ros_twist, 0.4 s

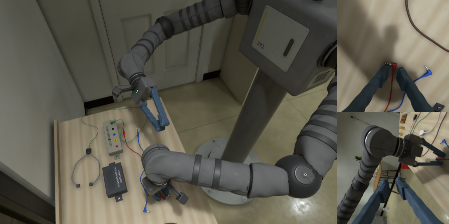R 562 49 226, -3 97 -26, 42 -22 -88, 14. L 633 179 14, 0 0 -100, 99 16 0, 17. Camera 723 413 784, -28 -56 -78, -89 45 0

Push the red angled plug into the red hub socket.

right_twist: {linear: {x: 0.000, y: 0.000, z: 0.000}, angular: {x: 0.00, y: 0.00, z: 0.00}}
right_gripper: {position: 0.014}
left_twist: {linear: {x: 0.001, y: 0.000, z: 0.001}, angular: {x: 0.00, y: 0.00, z: 0.00}}
left_gripper: {position: 0.009}
